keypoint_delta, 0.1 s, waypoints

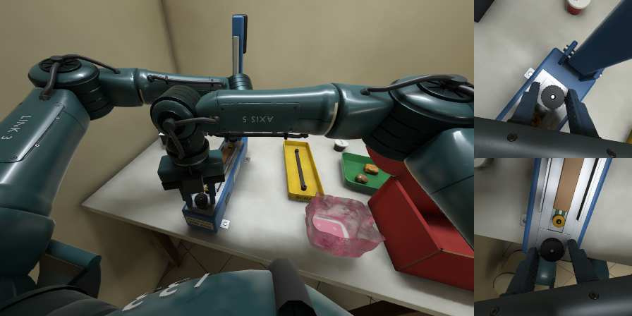R -82 304 214, 0 100 -1, 98 0 19, 40. L -14 305 472, -10 89 45, 98 1 20, 36. Base. Head 14 40. Camera 402, 0 65 76, 100 0 0

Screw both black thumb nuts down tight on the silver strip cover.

R501500501524500471480500529 L531500516418499494459499439 B500501500 E500499
